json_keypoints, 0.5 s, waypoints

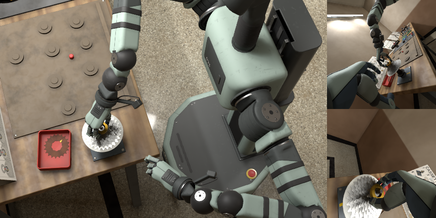R 502 47 993, -1 0 -100, 85 53 -1, 33, tips 13 16 104, 21 61 105, 5 63 105, -9 36 47. L 388 232 1030, 26 -39 -88, -50 73 -47, 38, tips 13 -5 96, 13 -75 97, 5 -36 62, -8 -34 56. Base. Camera 506 592 2453, -13 -35 -93, -95 31 1
{"right": {"points": [503.3, 47.5, 1112.6, 479.4, 32.9, 992.9, 524.7, 61.4, 992.3], "thumb": [13.1, 15.6, 104.4], "index": [20.9, 60.8, 105.4], "middle": [5.2, 62.5, 105.3], "ring": [-8.8, 35.8, 47.2]}, "left": {"points": [356.7, 279.3, 1135.7, 374.1, 253.1, 1016.3, 402.9, 210.9, 1043.8], "thumb": [12.8, -4.8, 96.1], "index": [12.8, -74.5, 96.7], "middle": [5.3, -36.3, 62.3], "ring": [-8.4, -33.7, 55.5]}, "base": [0.0, 0.0, 0.000]}

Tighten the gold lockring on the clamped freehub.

{"right": {"points": [504.5, 46.4, 1112.8, 484.9, 51.3, 992.9, 522.3, 40.9, 992.7], "thumb": [13.8, 29.3, 101.9], "index": [19.3, 52.8, 104.0], "middle": [4.5, 54.9, 103.3], "ring": [-8.8, 35.4, 47.8]}, "left": {"points": [356.8, 279.7, 1135.6, 374.3, 253.6, 1016.2, 403.0, 211.5, 1043.7], "thumb": [12.8, -4.8, 95.2], "index": [12.8, -74.5, 96.8], "middle": [5.3, -36.4, 61.9], "ring": [-8.4, -33.7, 55.6]}, "base": [0.1, -0.1, 0.000]}
